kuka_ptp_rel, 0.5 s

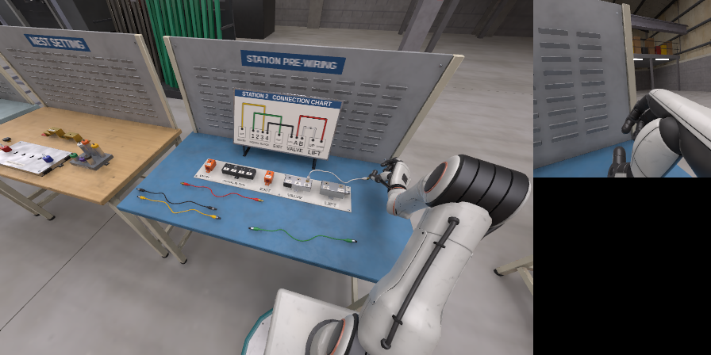R joints 21 42 106 -5 -57 68, 824 -171 133, 74 33 -59, 64 -61 47, 15, tips 24 41 155, 24 92 157, 9 62 105, -14 57 94, -31 55 85. Torso joints 572. Base. Camera 20 177 780, 67 19 -72, 27 -96 0

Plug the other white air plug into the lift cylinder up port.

PTP_REL {A1 5.53, A2 6.46, A3 -19.81, A4 -47.12, A5 6.40, A6 21.52}
GRIP(15.1)
